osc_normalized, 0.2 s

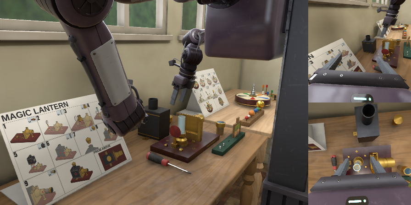R 391 -211 1017, 30 0 -95, 1 -100 0, 67. L 367 149 1053, 59 -78 -19, -80 -54 -26, 110. Base. Camera -179 750 1292, 57 -78 -25, -81 -59 2

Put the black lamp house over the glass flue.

[0.281, -0.088, 0.075, -0.001, -0.035, 0.012, -0.45, 0.003, -0.001, -0.001, 0.000, 0.000, 0.000, -1.00, 0.000, 0.000, 0.000]
